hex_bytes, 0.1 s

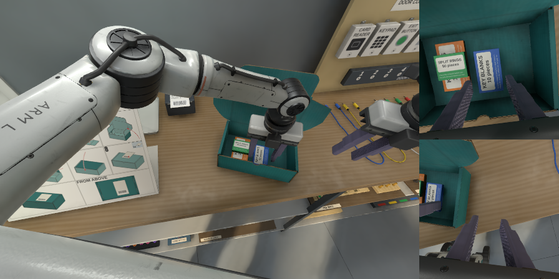R 359 392 263, -8 98 20, 96 14 -26, 40. L 171 496 322, 3 99 10, 97 0 -25, 61. Base. Head 10 52. Camera 553, 0 79 61, 100 0 0

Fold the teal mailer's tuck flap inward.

800800800800800800B058207CB749800800800853800800800800800
